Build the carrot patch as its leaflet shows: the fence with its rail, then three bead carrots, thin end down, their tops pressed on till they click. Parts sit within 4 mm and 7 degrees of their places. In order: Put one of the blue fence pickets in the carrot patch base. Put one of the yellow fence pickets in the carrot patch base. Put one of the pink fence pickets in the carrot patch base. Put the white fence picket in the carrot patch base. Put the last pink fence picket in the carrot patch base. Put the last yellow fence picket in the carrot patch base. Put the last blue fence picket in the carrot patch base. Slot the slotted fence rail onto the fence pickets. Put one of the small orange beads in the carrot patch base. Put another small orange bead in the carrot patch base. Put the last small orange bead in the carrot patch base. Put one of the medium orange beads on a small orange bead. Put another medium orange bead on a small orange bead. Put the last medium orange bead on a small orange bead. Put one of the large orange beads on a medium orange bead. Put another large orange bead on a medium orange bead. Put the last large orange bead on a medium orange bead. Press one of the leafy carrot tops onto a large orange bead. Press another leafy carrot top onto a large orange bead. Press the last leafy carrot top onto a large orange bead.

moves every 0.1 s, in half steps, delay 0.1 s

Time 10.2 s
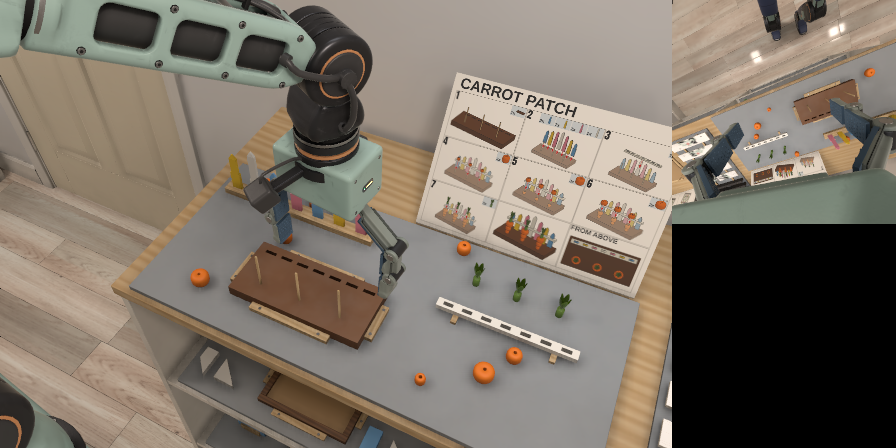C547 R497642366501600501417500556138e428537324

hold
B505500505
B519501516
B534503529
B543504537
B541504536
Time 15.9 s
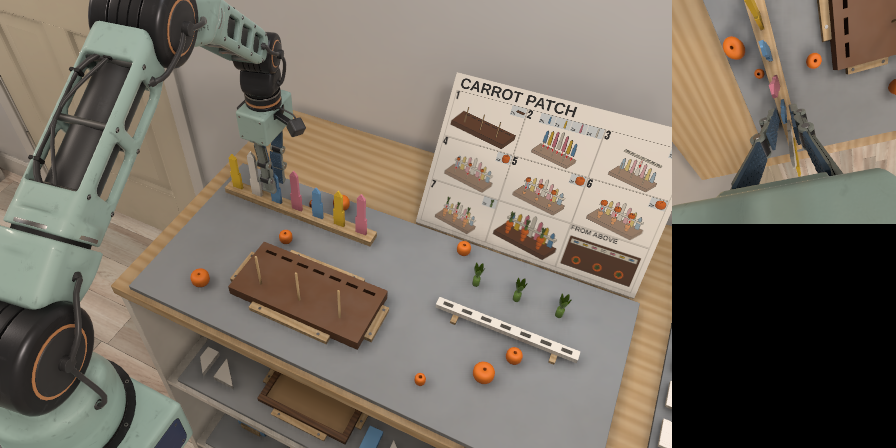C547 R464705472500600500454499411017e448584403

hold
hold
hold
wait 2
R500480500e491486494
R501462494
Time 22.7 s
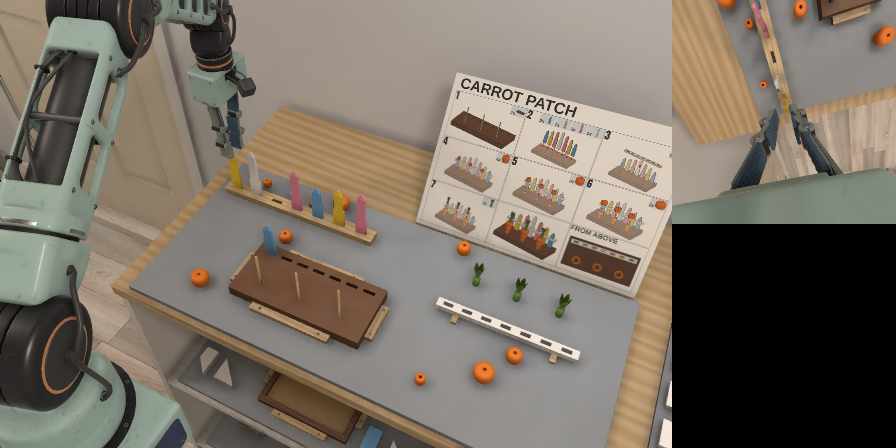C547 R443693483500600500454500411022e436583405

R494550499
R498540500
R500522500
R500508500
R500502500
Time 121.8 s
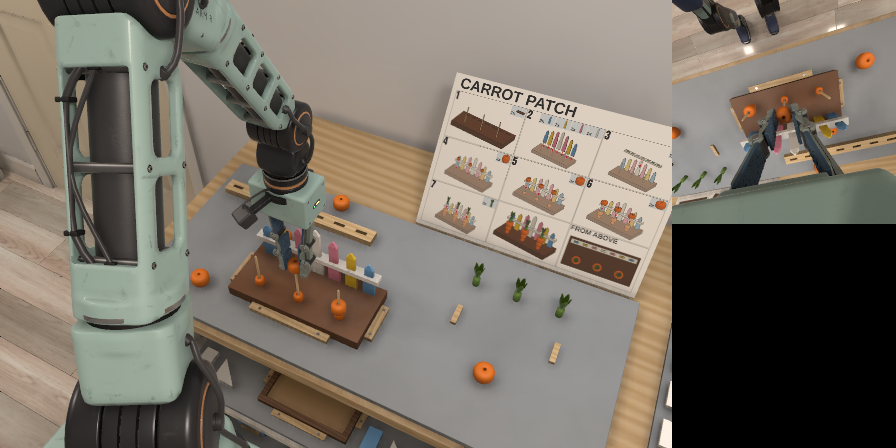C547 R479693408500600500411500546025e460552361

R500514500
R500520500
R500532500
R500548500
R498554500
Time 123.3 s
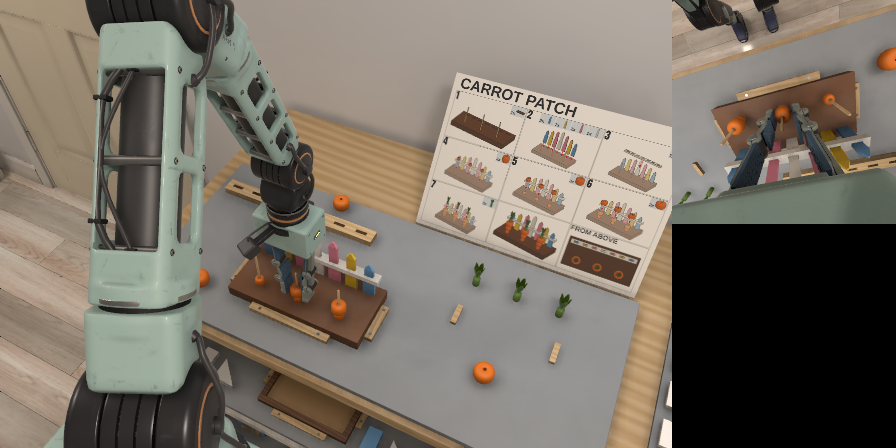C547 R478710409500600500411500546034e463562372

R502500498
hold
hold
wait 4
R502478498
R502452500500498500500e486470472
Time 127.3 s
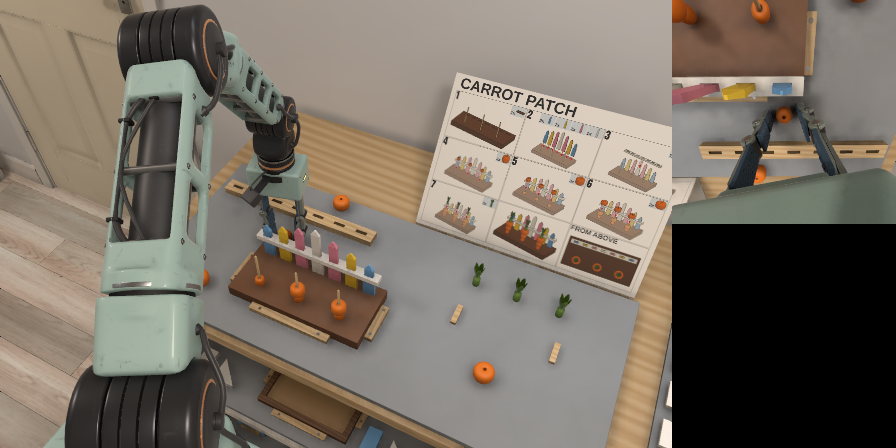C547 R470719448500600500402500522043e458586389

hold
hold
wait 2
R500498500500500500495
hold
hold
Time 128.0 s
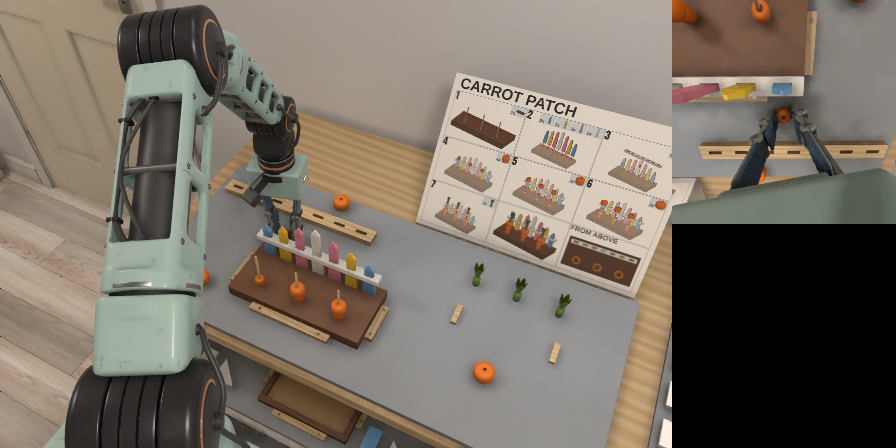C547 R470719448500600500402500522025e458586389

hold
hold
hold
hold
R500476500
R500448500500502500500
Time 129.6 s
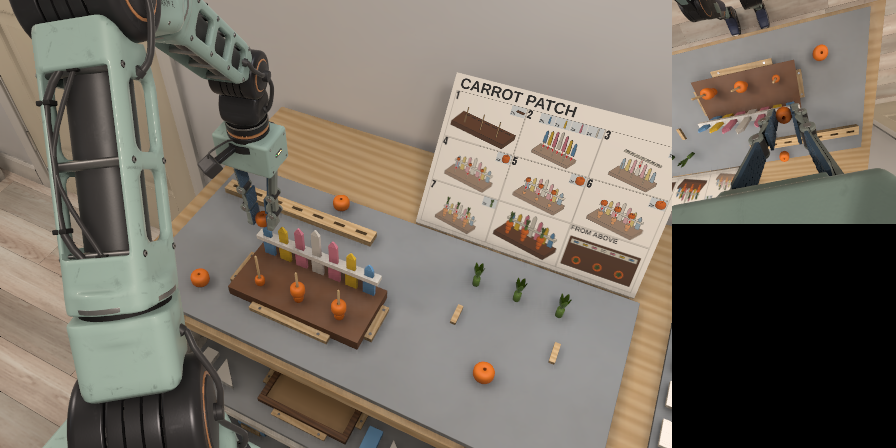C547 R463687426500600501409500542025e451556365

R491526467498506500500
R496522489
R500514500
hold
hold
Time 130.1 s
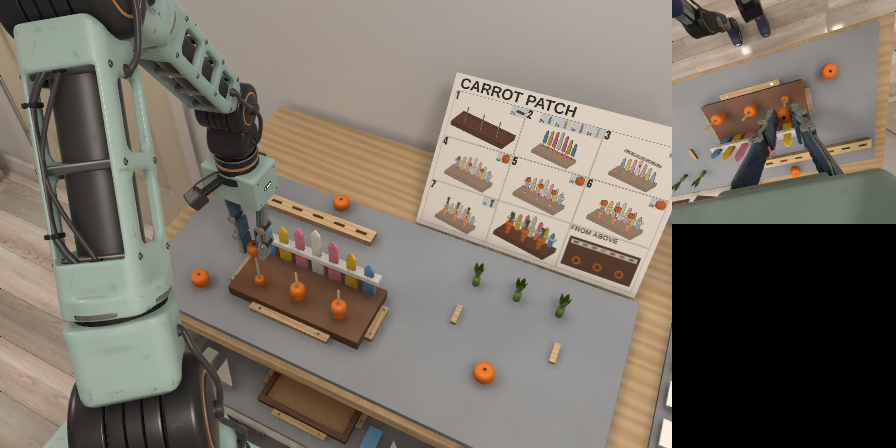C547 R461693418500600500411500546025e449555364

hold
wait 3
R498504498
R497510497
R496516499
R498520500
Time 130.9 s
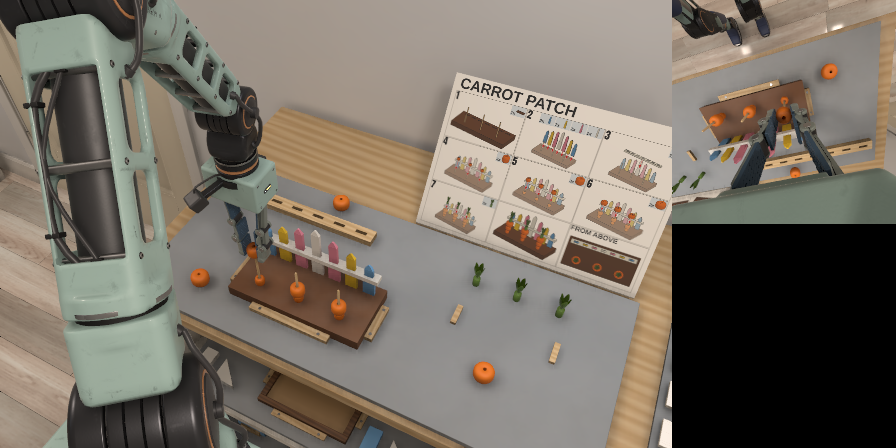C547 R461694417500600500411500546025e449555364

R500532500
R500546500
R500554500
R500552500
R500538500
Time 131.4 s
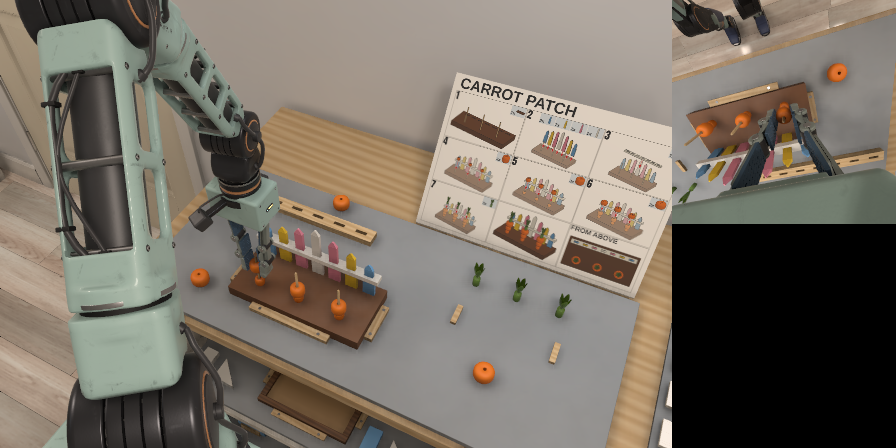C547 R461705417501600500411501546024e449561371

R500522500
R500510500
hold
R500500500
hold
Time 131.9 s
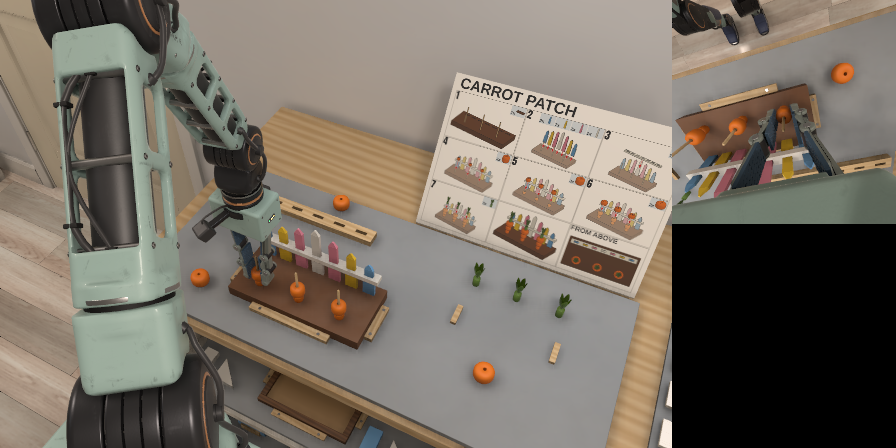C547 R461710417500600500411500546024e450564374

R500500500500500500517
hold
hold
hold
hold
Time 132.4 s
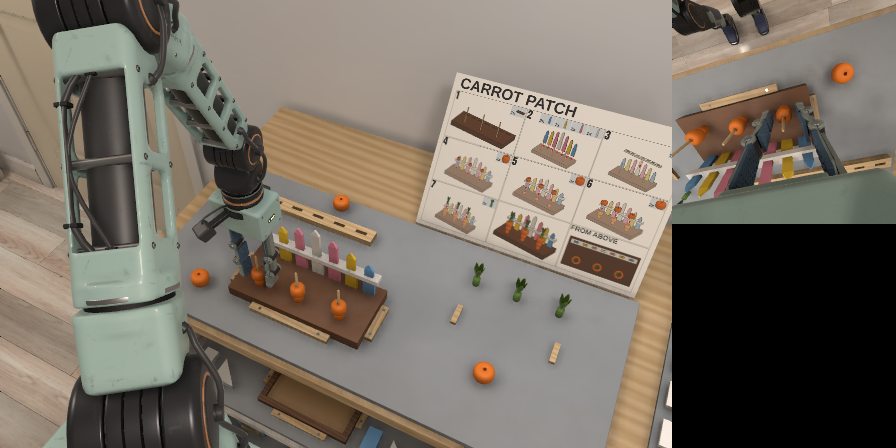C547 R461710417500600500411500546042e450564374

hold
R500476500
R500450500
R498424500
R491414502500500500510
R470434508
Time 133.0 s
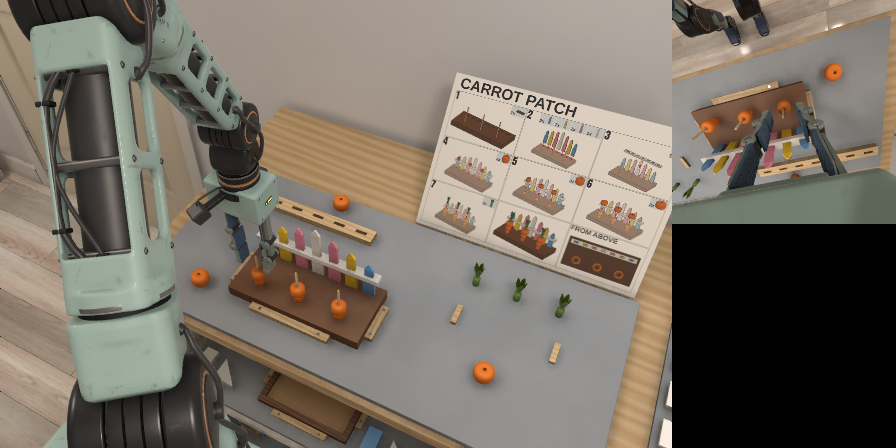C547 R460697418500600501411500546042e450558368

R446472511
R422508518
R410532519
R407548521e443540528
R417556517
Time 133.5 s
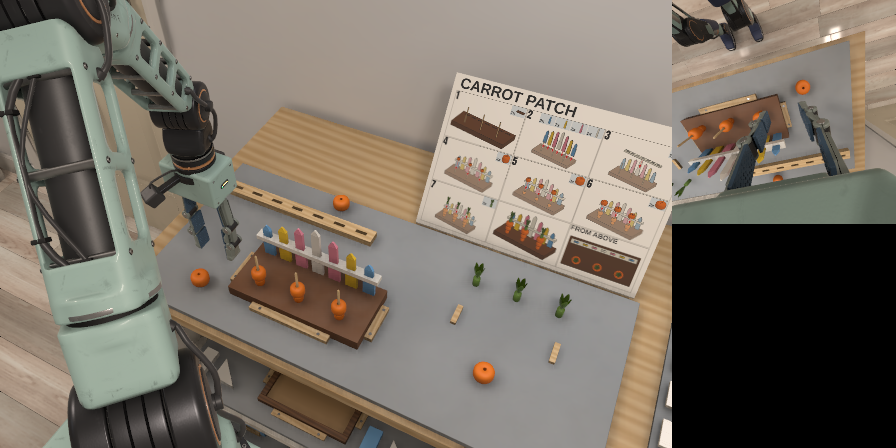C547 R442695421500600500411500546052e441557365

R444564510
R474566505
R493548503
R498526500
R500510500
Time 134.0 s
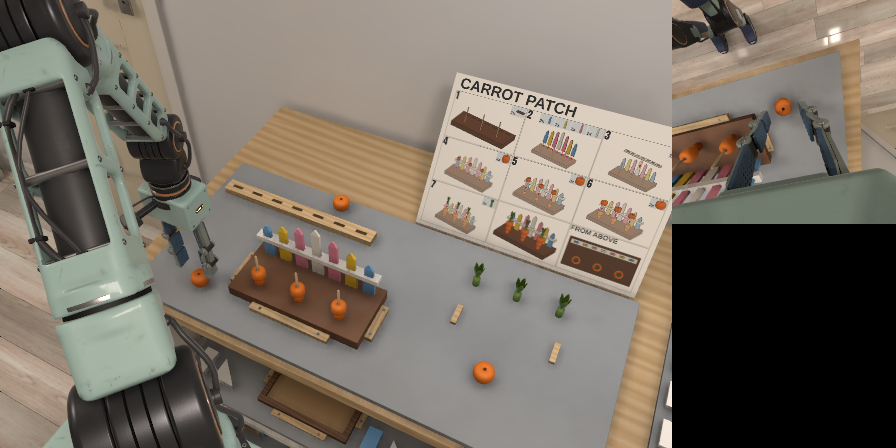C547 R431710423501600500411501546052e432568373

R502504500
hold
hold
hold
R502516500
R502532498
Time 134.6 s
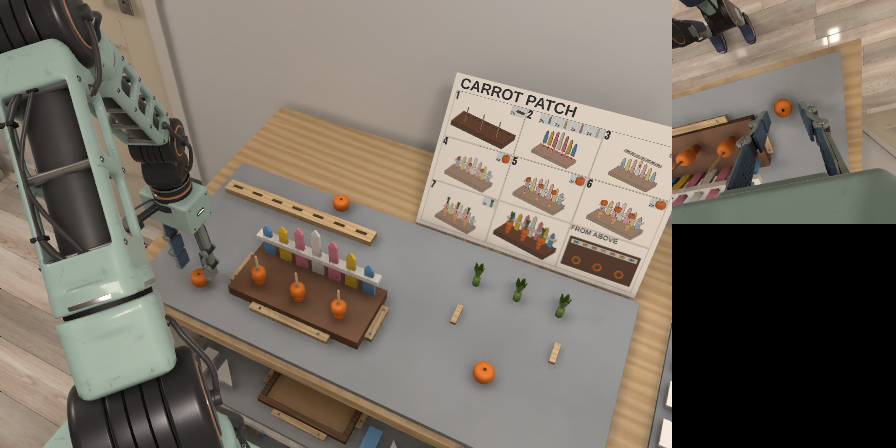C547 R431711423500600500411500546052e432569374

R502536498
R500530500
R500518500
hold
R500500500
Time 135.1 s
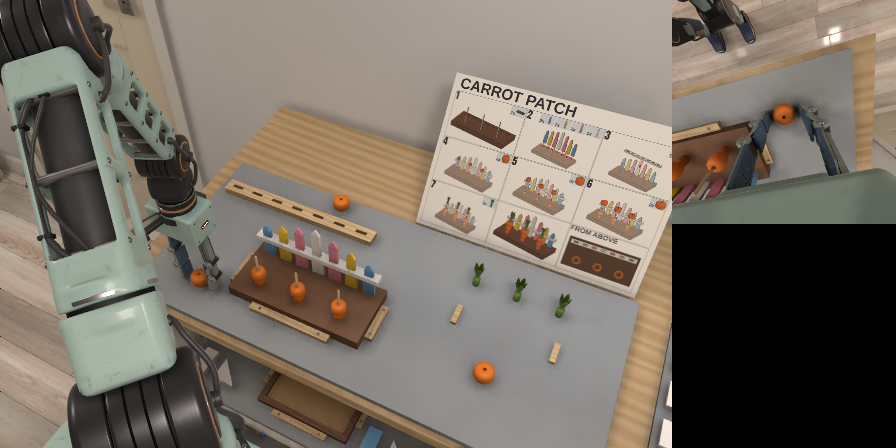C547 R432719423500600500411500546052e432574378

R500500500500500500477
hold
hold
hold
hold
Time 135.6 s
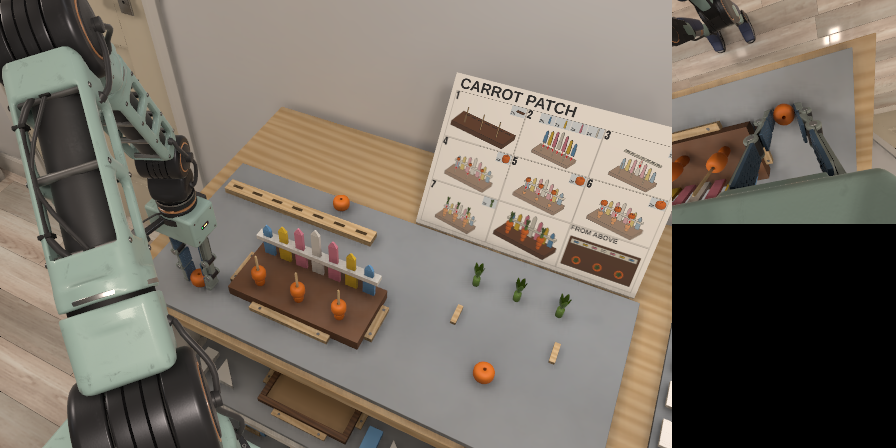C547 R432719423500600500411500546033e432574378

hold
R500500500500500500494
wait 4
R502476500
R504448499
R515422497
R532410493
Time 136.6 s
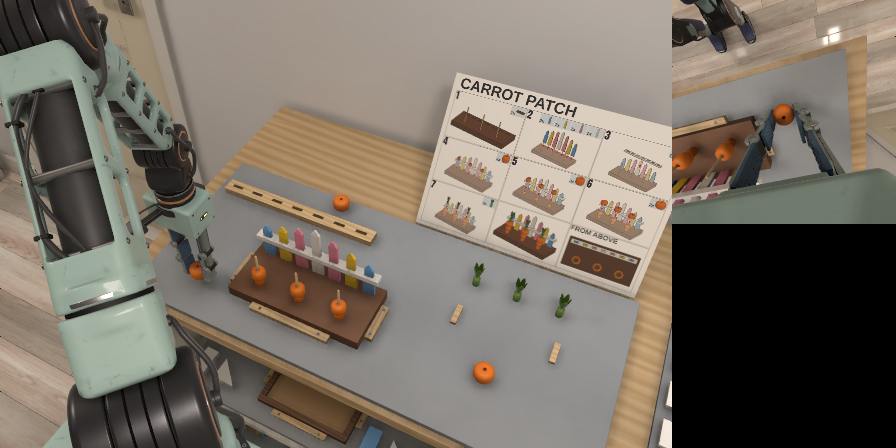C547 R433711423500600501411500546033e433570375

R558420488
R580436483
R590446481
R588452482
R571472485
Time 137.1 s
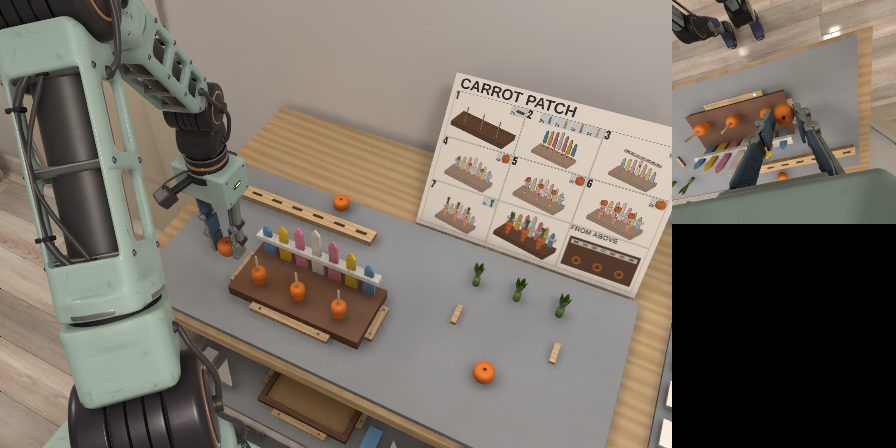C547 R452692419500600501411499546033e444556364

R550494488
R526512495
R508518500
R500514500
hold
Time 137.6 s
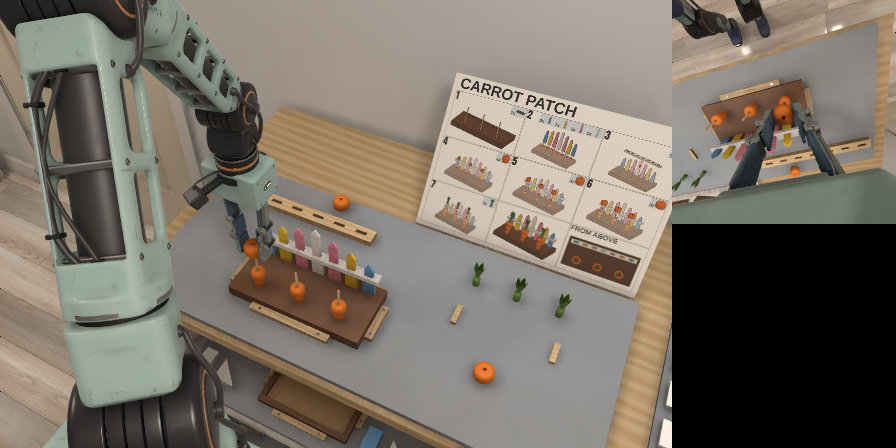C547 R461692417500600500411500546033e450554363

hold
hold
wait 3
R500504502
R499510504
R500514502
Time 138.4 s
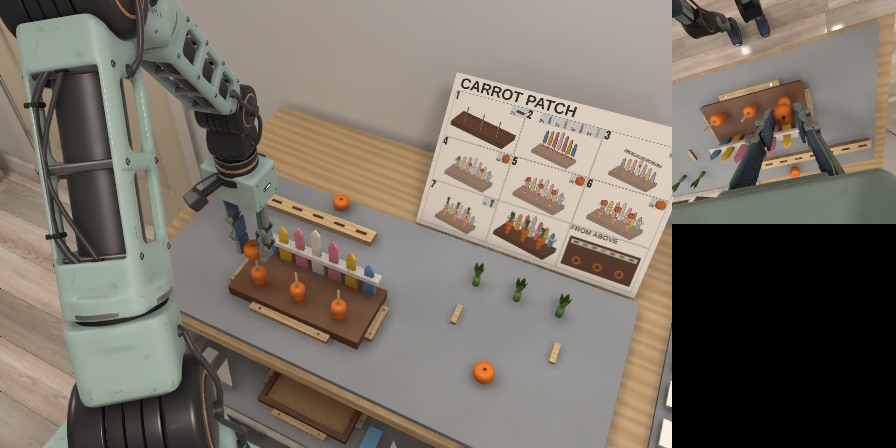C547 R461693417500600500411500546033e450555364

R500518500
R500534500
R500548500
R500540502
R500524500
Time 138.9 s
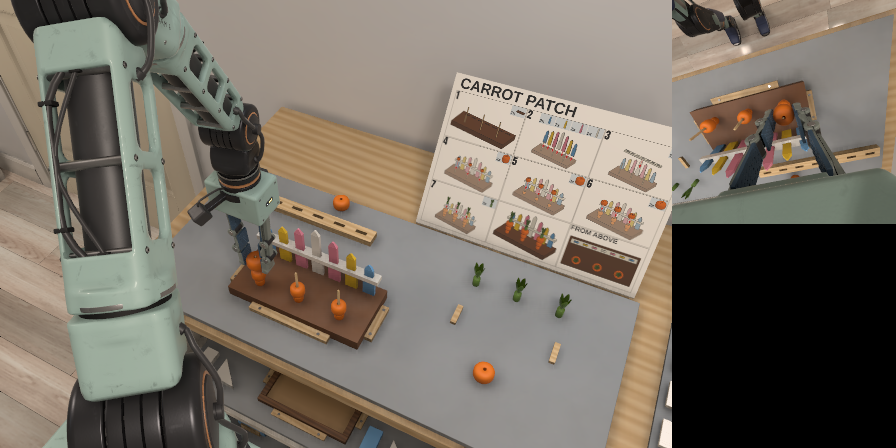C547 R461702418500600500411501546033e450559369

R500510500
hold
R500502500
hold
R500502500500500500517
hold
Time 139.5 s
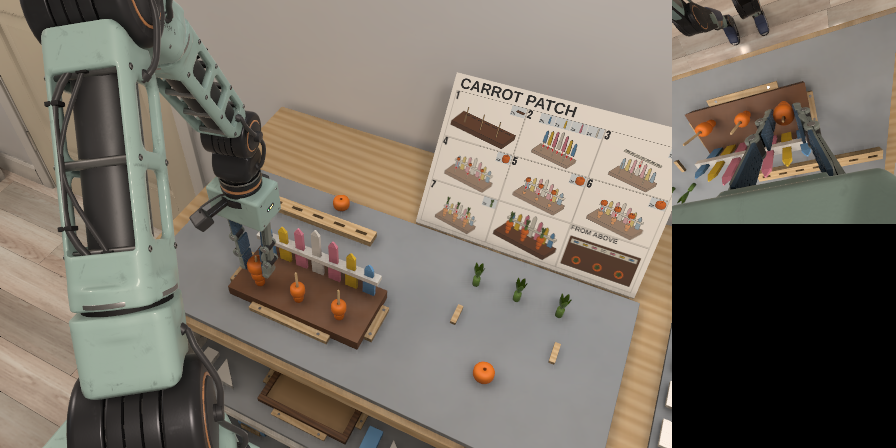C547 R461704418500600500411500546033e450561371

hold
hold
hold
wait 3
R500476500
R502448502
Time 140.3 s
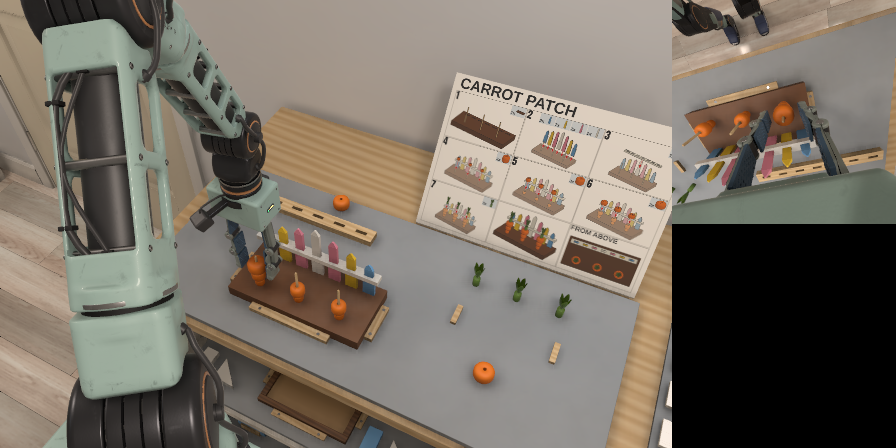C547 R461704418500600500411500546050e450561371

R510422512e492466461
R520414529
R537434555
R553464575
R563498586
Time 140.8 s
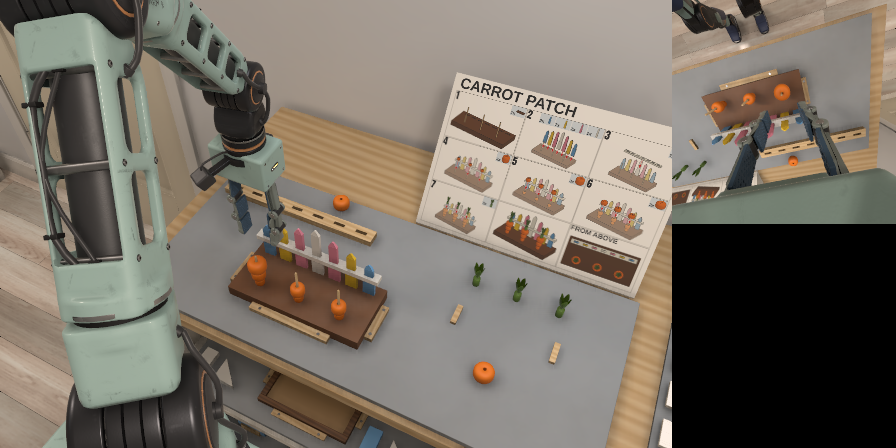C547 R465686424500600501411500546050e451554364

R563518587
R561530587
R559536587
R559542585
R558546582
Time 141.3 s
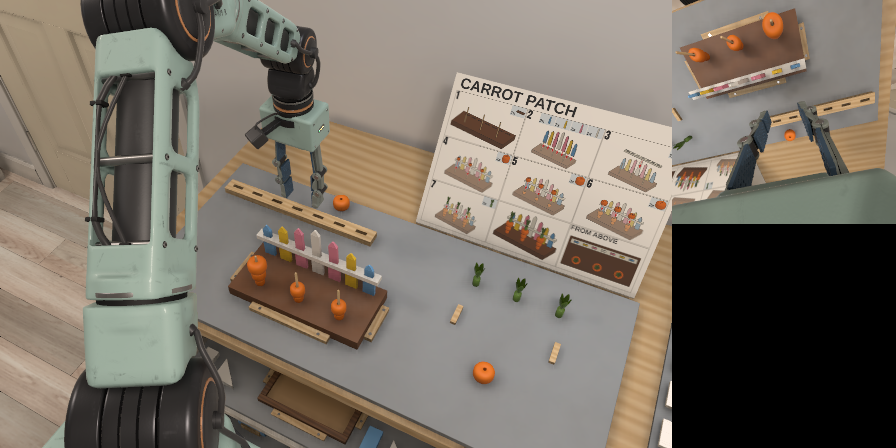C547 R481690448500600499411501546050e460571380

R556552580502502500500
R552560573
R539566556
R525564536
R510546519
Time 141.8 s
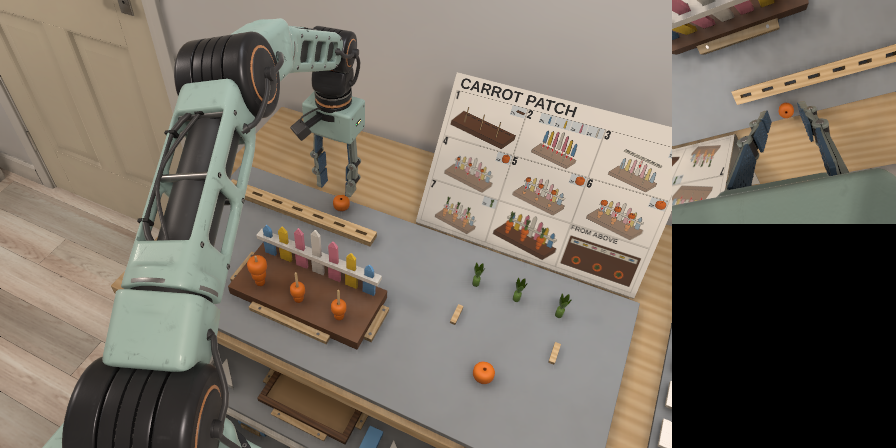C547 R495704468500600498411501546050e471598393

R503526507
R500510502
R500506500
hold
hold
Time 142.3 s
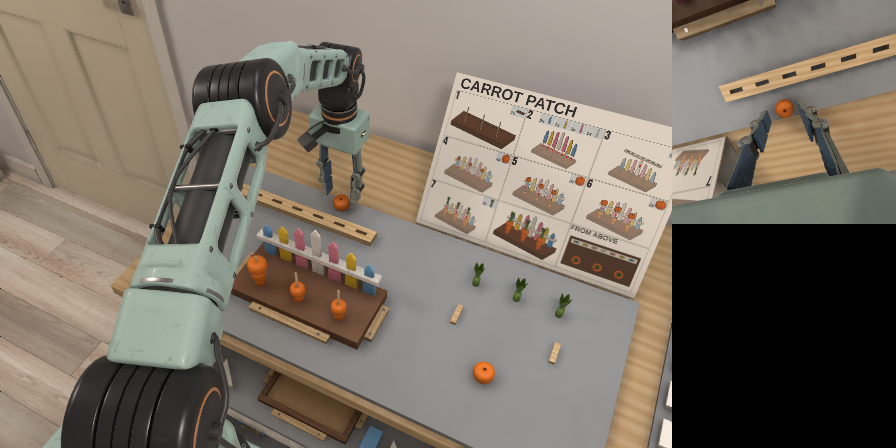C547 R496711470500600500411500546050e473605394

hold
R500516502
R499532504
R500536502
R500528500
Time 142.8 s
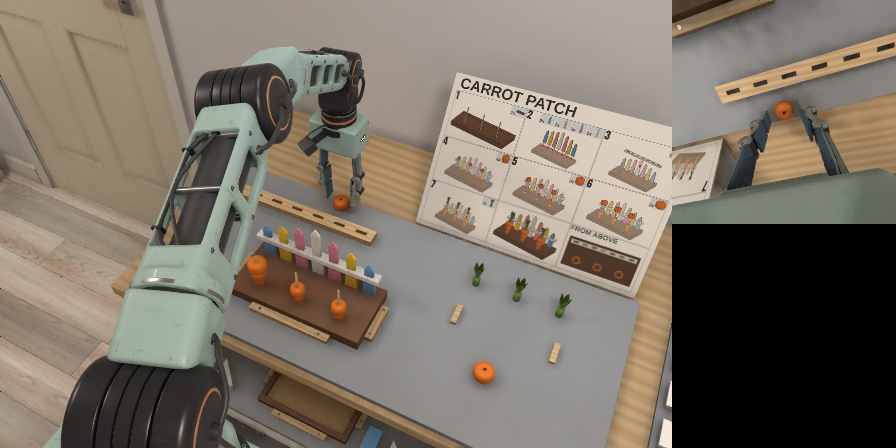C547 R496715470500600500411500546050e473608395

R500518500
R500508500
hold
R500500500500500500478
R500500500
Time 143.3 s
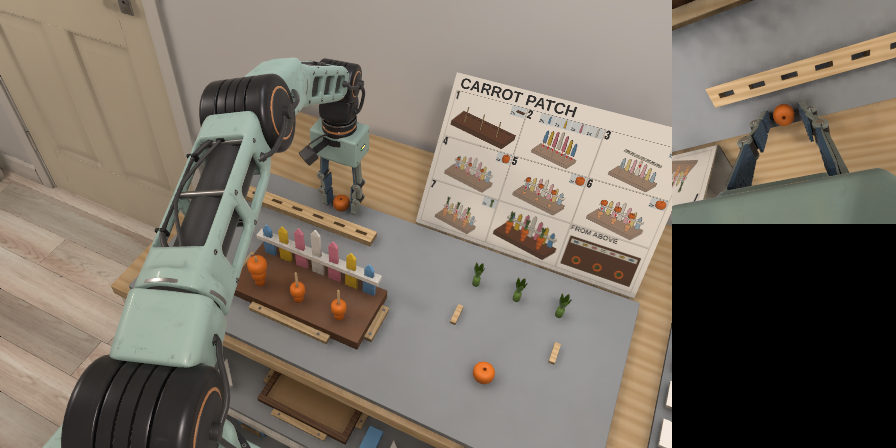C547 R496719471500600500411500546050e473611395

hold
hold
hold
hold
R500500500500500500495
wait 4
R500476500
R500450500
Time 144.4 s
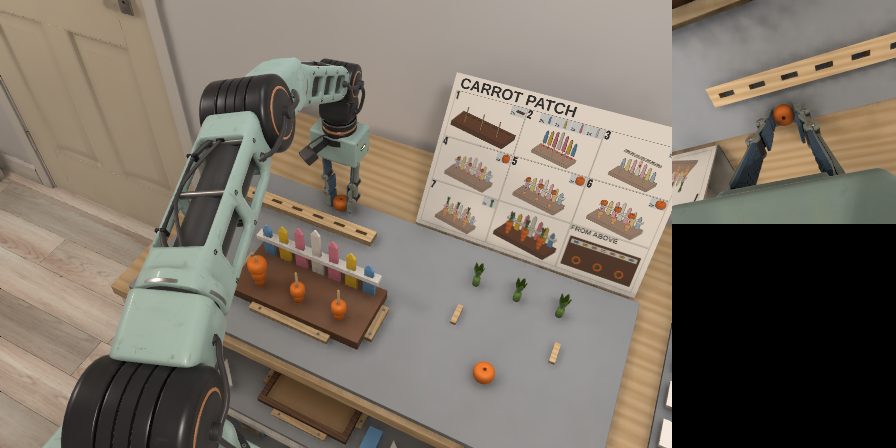C547 R496719471500600500411500546032e473611395

R498420498
R496406489
R493398478e480416477
R490404463e476412470
R482422443
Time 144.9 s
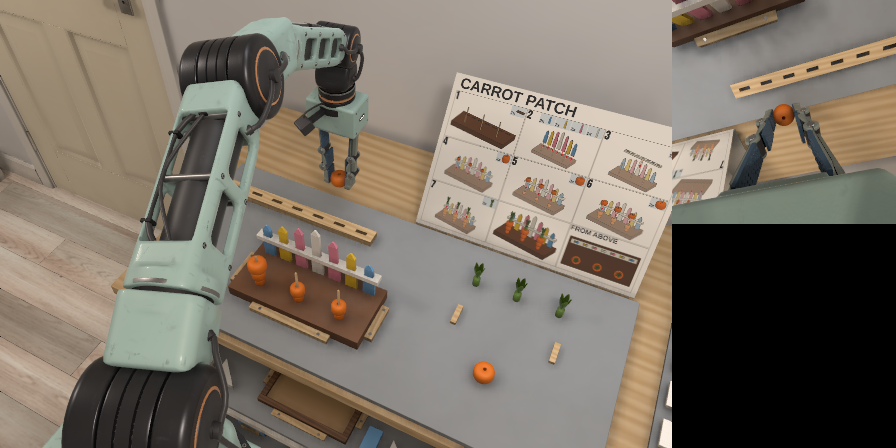C547 R496698468500600501411500546032e470593391

R476444421
R471466408
R468482401
R469490399
R469488399
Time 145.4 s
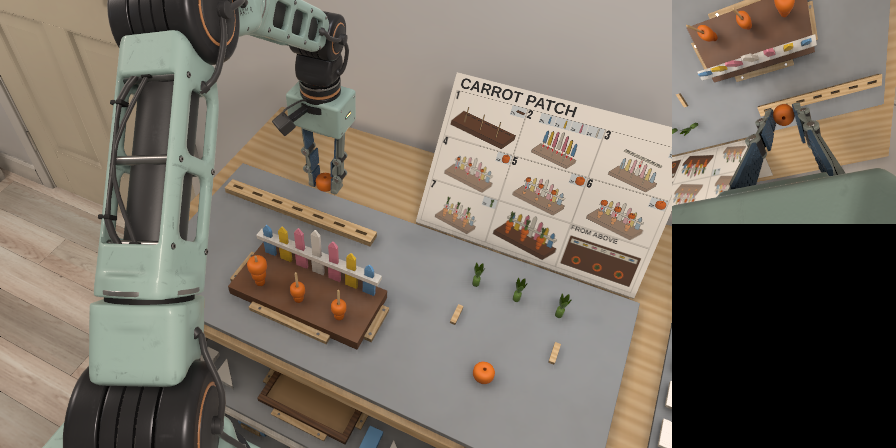C547 R489684447500600501412500547032e463567377

R469488399
R469490397498498500500
R469500399
R470514405
R480536432
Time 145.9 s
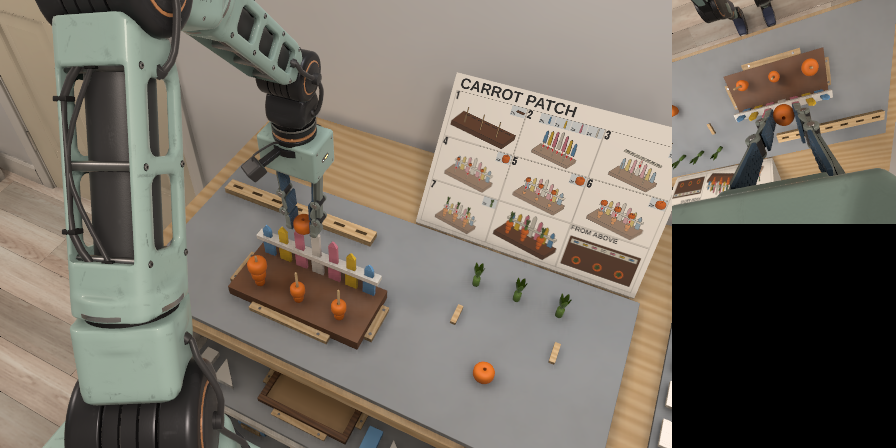C547 R481682418500600501411500546032e459551360

R488550463
R495546485
R499528496
R500512498
hold
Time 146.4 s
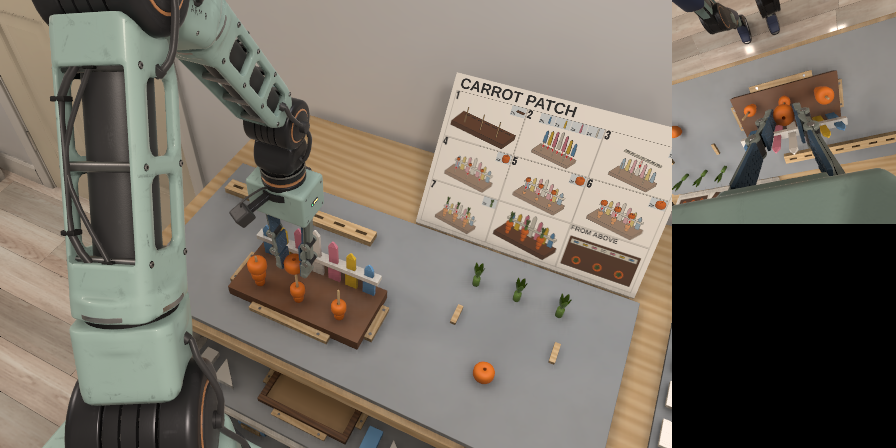C547 R478692408500600500411500546032e459552361

hold
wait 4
R500506502
R500510502
R500514502
R500520500
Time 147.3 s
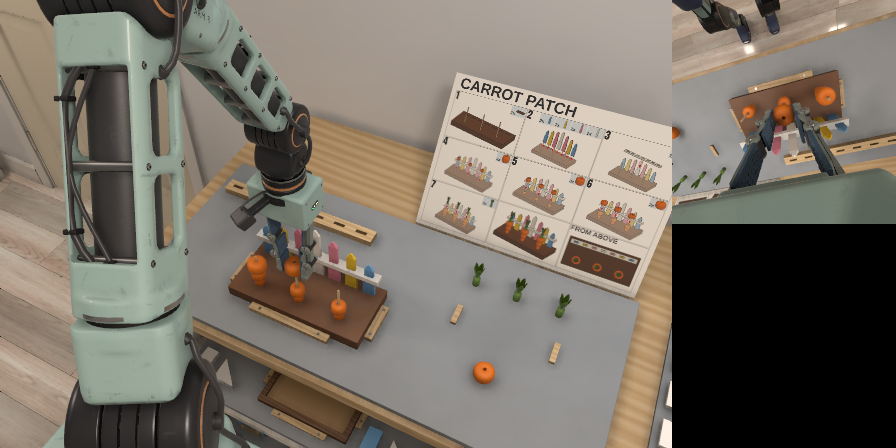C547 R478693408500600500411500546032e459552362

R500536500e499520524
R500546500
R498540500
R500524500
R500510500
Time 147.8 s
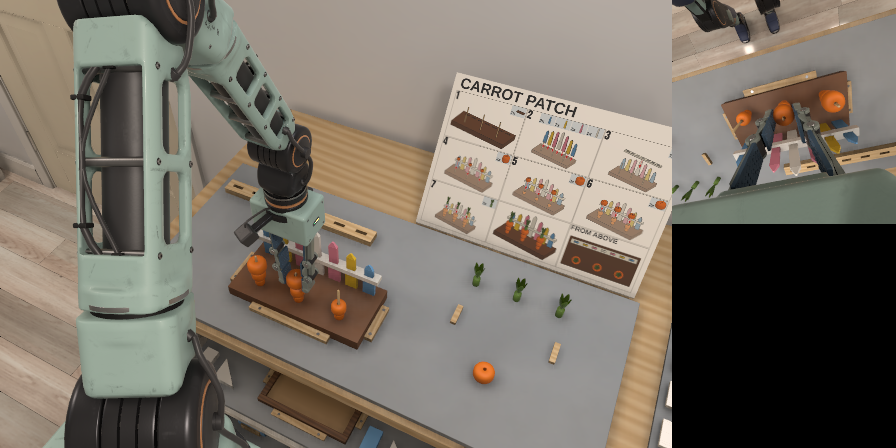C547 R478703408500600500411501546032e460558368

hold
hold
R500502500500500500518
hold
hold
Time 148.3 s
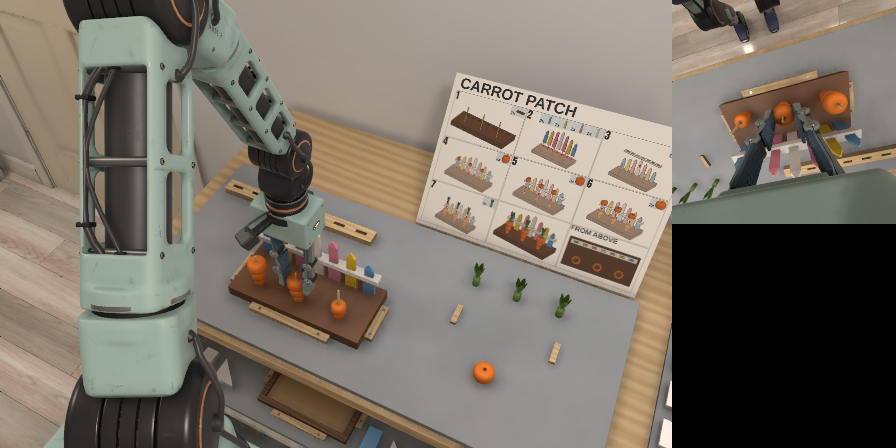C547 R478704408500600500411500546034e461558369

hold
hold
hold
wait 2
R500474500
R502446498
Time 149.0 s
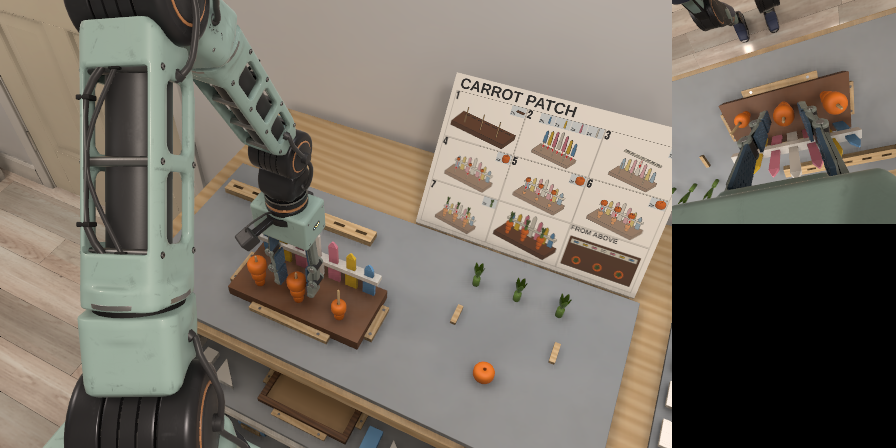C547 R478704408500600500411500546050e461558369

R516426491
R534422483
R564450469
R587488458
R598516454
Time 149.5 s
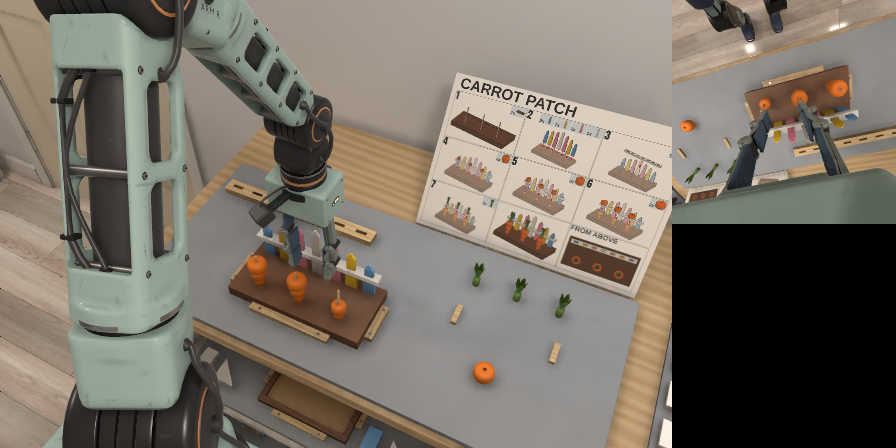C547 R489688403500600500411500546050e462549356

R601526452
R597530452
R599530452500500500500
R597530452
R598530454
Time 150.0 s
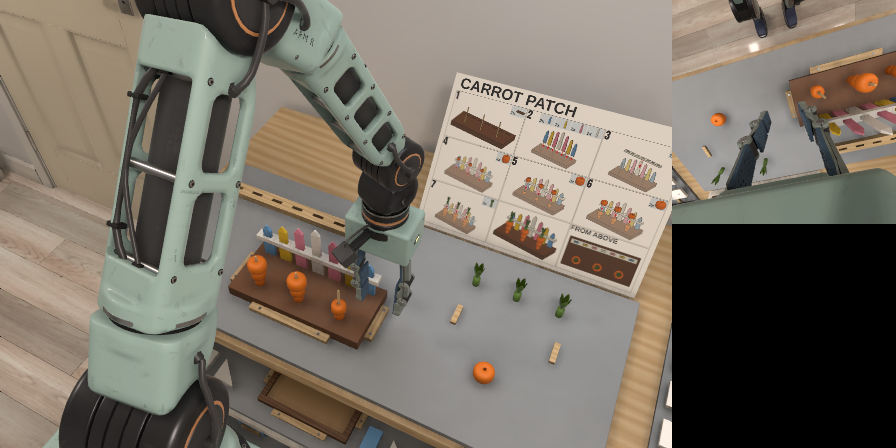C547 R516695391499600500411500546050e479552357

R596530454
R597530452e566530498
R597530452e567532494
R594532455e568536490
R580536462e561536491
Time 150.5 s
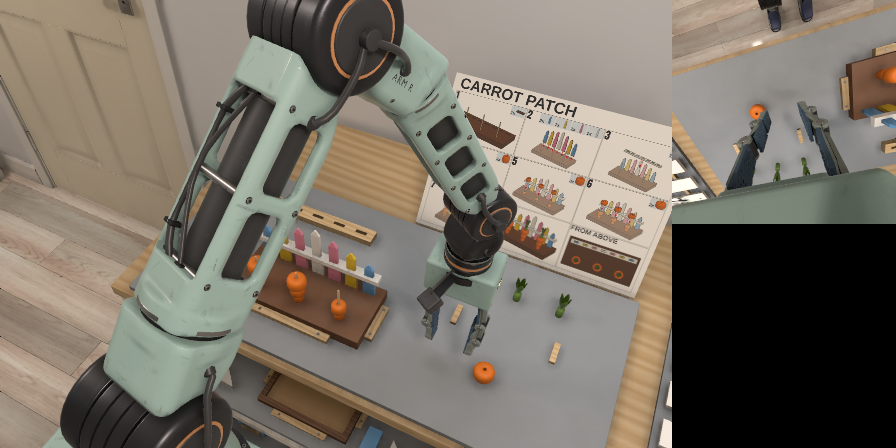C547 R543703378500600500411500546050e498560356

R559538472e550534495
R532530485e531526501
R509520496e514514503
R500510502e503506503
Re500502502
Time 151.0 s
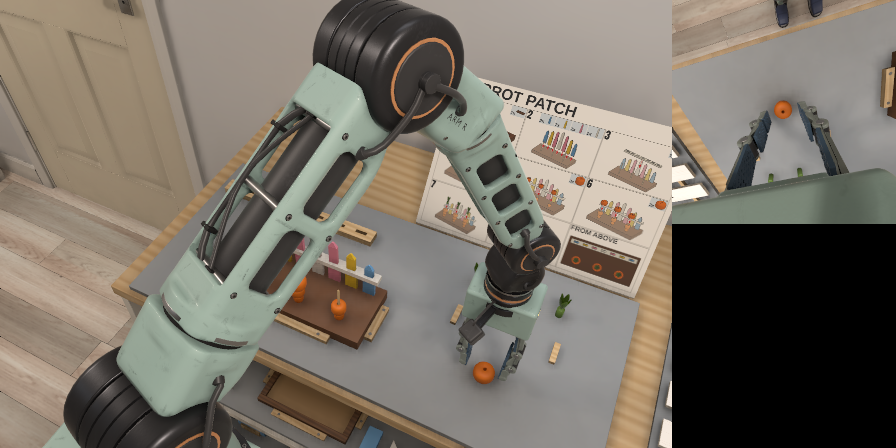C547 R554711373500600500411500546050e510567355

R498502500
hold
hold
hold
R504516501
R508532502
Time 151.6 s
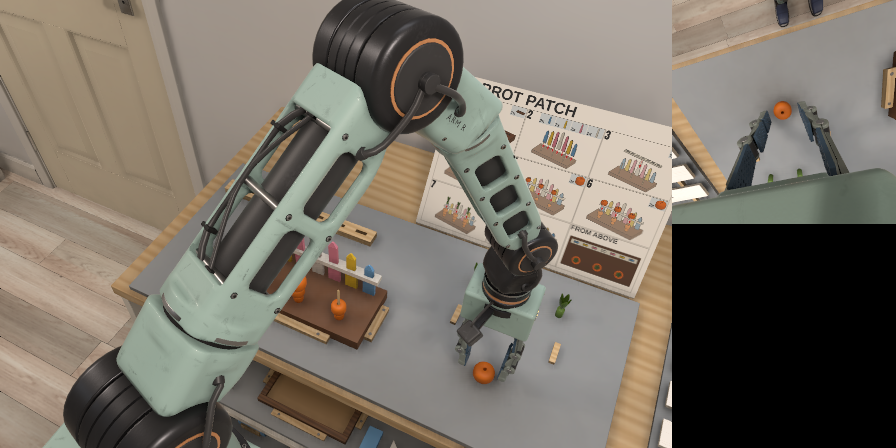C547 R553711373500600500411500546050e510568355

R506536501
R502530500
R500518500502502500500
hold
R500500500500500500500
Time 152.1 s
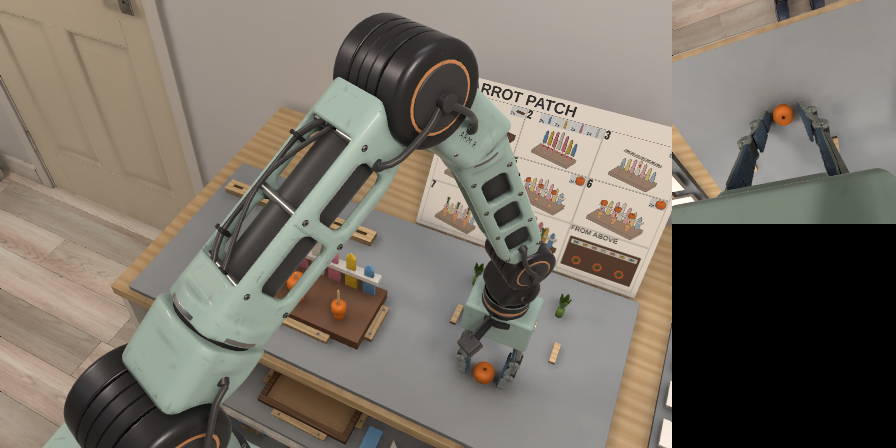C547 R554719374500600500411500546050e515573356

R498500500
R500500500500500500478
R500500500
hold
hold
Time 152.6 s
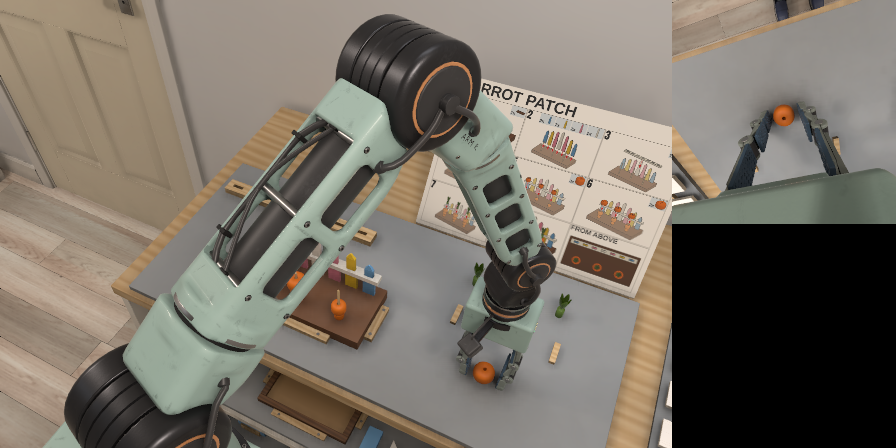C547 R555719374500600500411500546043e515573356

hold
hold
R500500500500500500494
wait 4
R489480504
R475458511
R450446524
